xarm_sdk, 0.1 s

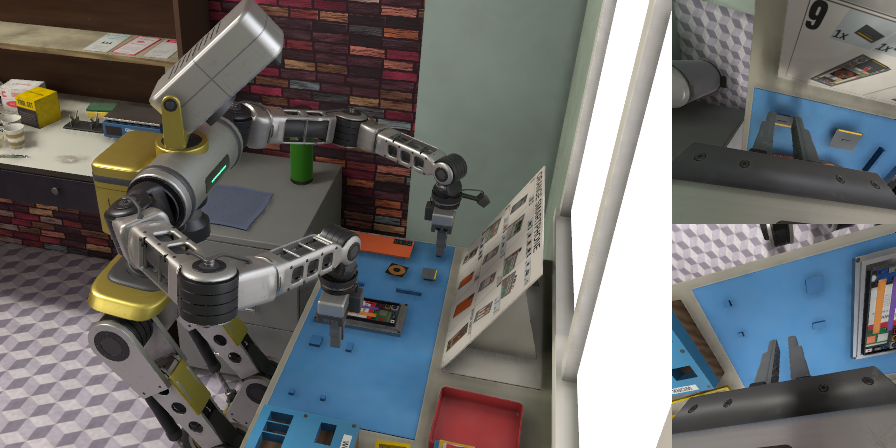R 405 -163 81, 0 0 -100, -1 100 0, 14. L 544 286 24, 0 0 -100, 1 -100 0, 23. Base. Camera 658 -1200 994, -21 82 -53, 97 26 2
right.set_servo_cartesian([404.5, -163.2, 81.0, 179.8, 0.2, -179.6])
right.set_gripper_position(107)
left.set_servo_cartesian([544.1, 286.2, 24.0, -180.0, 0.0, 0.6])
left.set_gripper_position(177)
base.move(0.0, 0.0, 0.0)

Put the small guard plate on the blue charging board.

right.set_servo_cartesian([405.4, -222.5, 79.0, 180.1, 0.1, -179.6])
left.set_servo_cartesian([544.1, 286.3, 23.6, -179.9, 0.0, 0.6])
base.move(-0.1, 0.0, 0.0)
